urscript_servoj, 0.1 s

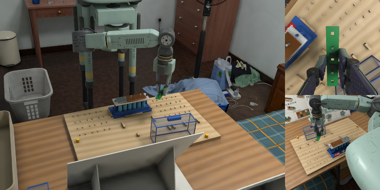R joints 46 108 -76 108 -68 97 -73, 666 89 169, 1 1 -100, 67 74 1, 21. Torso joints 595. Base. Camera 1686 -408 833, -79 31 -53, 34 94 4
servoj([0.8086, 1.8914, -1.3202, 1.8817, -1.1925, 1.6890, -1.2681])
rq_move(210)
set_torso([0.595])
set_base([0.000, 0.000, 0.0000])

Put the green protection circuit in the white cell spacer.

servoj([0.9556, 1.9082, -1.2884, 1.9817, -1.1429, 1.6789, -1.0635])
rq_move(227)
